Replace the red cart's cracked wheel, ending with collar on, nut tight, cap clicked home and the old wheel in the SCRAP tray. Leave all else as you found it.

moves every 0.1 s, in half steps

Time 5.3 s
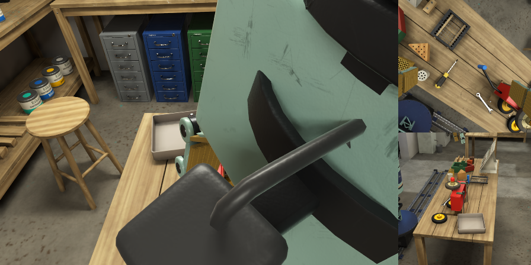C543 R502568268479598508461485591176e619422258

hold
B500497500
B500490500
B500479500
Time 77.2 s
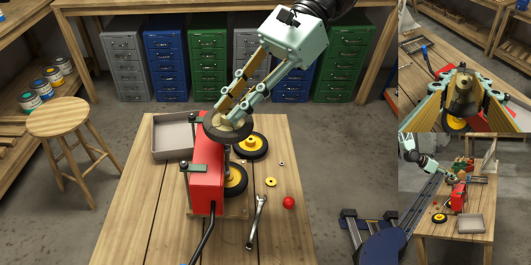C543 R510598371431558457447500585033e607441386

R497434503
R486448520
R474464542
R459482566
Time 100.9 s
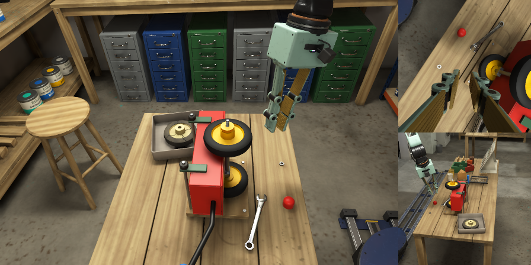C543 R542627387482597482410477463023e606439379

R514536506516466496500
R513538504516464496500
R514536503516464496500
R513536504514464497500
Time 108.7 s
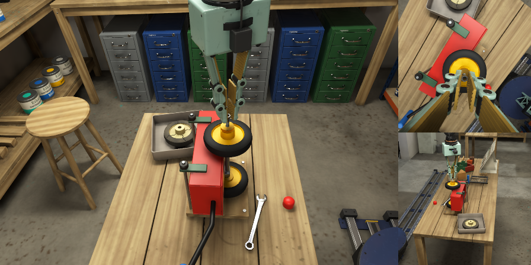C543 R508600371500600500594500534012e597440354

R500512500
R501522499
R499526499
R500520500500504500500
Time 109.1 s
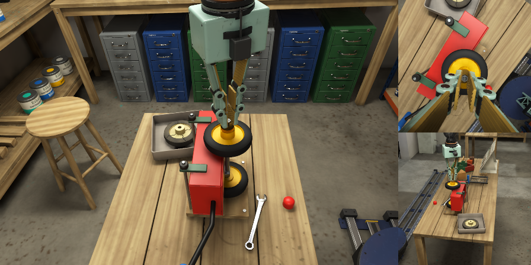C543 R508604370501600500594499534012e595442354

R500512500499534501500
R501504501501566501500
R500502500501580501500
R500502500500580500500
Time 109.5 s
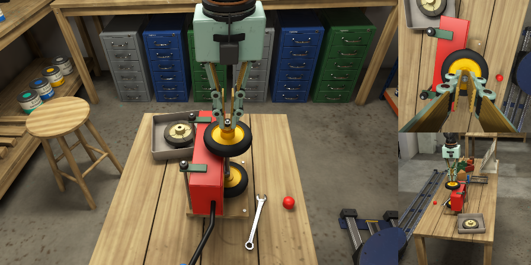C543 R508605370500600500599500486012e594442354

R500502500499580499500
R500502500500582500500
R500502500500582500500
R500502500500582500500
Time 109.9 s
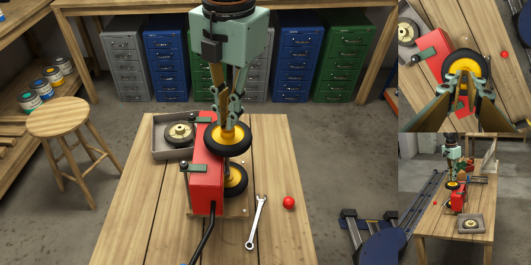C543 R508605370500600500578500437012e594442355

R500502500500582500500
R500502500500582500500
R500502500500580500500
R500502500500580500500
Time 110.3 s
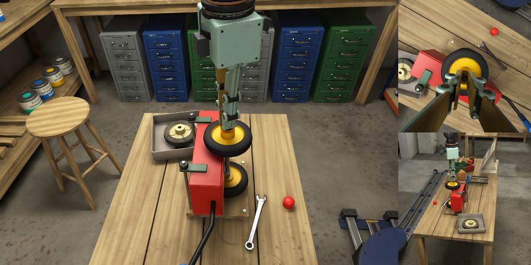C543 R508605370500600500519500402012e594442355

R500502500500582500500
R500502500500582500500
R500502500500582500500
R500502500500580500500
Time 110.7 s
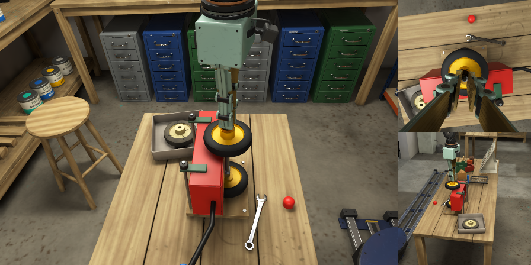C543 R508605370500600500458500409012e594442355

R500502500500580500500
R500502500500582500500
R500502500500582500500
R500502500500582500500
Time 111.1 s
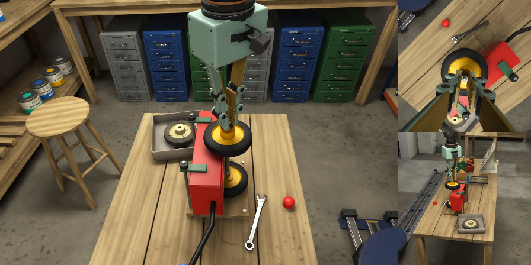C543 R508606370500600500417500444012e594442355

R500502500500580500500
R500502500500580500500
R500502500500582500500
R500502500500582500500
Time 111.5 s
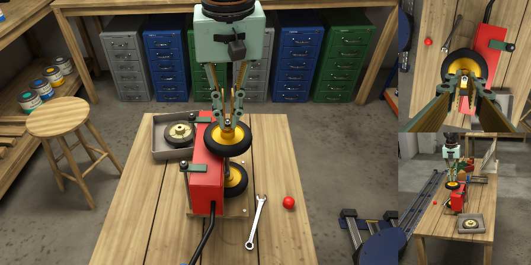C543 R508606370500600500401500510012e594442355

R500502500500580500500
R500502500500582500500
R500502500500582500500
R500502500500582500500
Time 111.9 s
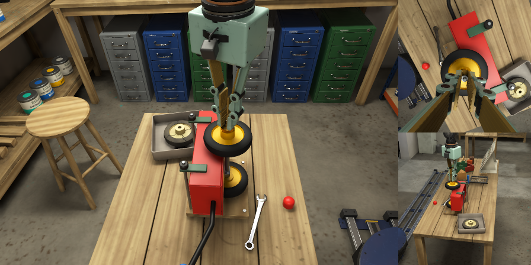C543 R508606370500600500420500560012e594442355

R500502500500580500500
R500502500500580500500
R500502500500582500500
R500502500500580500500
